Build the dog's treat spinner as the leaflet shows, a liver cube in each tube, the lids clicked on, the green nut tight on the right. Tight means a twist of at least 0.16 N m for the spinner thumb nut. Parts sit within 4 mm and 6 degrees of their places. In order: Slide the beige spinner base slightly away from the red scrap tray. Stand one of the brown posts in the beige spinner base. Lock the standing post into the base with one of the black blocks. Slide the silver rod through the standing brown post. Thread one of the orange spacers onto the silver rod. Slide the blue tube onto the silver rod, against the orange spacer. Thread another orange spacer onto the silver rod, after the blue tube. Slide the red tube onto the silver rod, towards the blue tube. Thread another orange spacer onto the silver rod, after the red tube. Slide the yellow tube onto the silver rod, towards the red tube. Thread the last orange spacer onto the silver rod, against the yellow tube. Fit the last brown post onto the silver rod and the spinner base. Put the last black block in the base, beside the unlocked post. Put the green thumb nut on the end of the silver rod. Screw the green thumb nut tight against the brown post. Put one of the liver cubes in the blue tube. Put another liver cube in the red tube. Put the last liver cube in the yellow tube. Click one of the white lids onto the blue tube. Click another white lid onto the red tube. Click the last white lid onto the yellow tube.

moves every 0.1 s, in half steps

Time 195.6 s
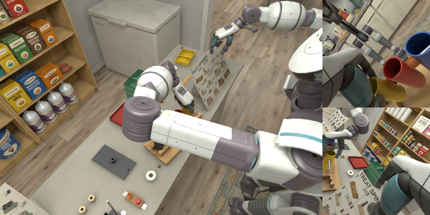C549 R572686513480598495403479489026t521526653i522590655m509554593e719647503 L523725443519596520429499571029t521478653i522413654m509444579e477632354

hold
hold
hold
L500500500
hold
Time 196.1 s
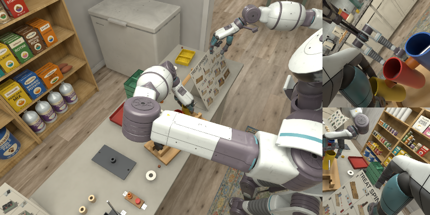C549 R572686513480598495403479489026t521526653i522590655m509554593e719647503 L523725443519596520429499571029t521478653i522413654m509444579e477632354

hold
R480506494489508490500t500499500i500501499 Lt501489498i501511498
R457510492478518481500t500496500i500504499 L500498500t500496500i500504500
R437516490470524472500t500492500i499508500 L498498501t500501500i500499500
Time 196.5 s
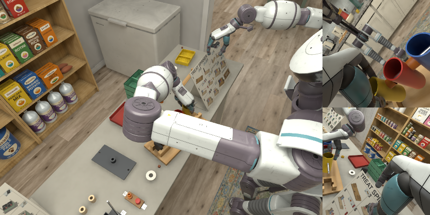C549 R568687512485598489401485496027t521525653i522591655m509554593e714646507 L523725442519596520429499571029t521478653i522412655m509444579e477632354

R429520488468530468500t500491500i499509500
R427520485469534465500t500494500i500506500 Lt500501500
R431518484471538466500 L500496500t500501500i500499500
R433518483476540466500i501500500e396484542 L501474497t500503500i500497500
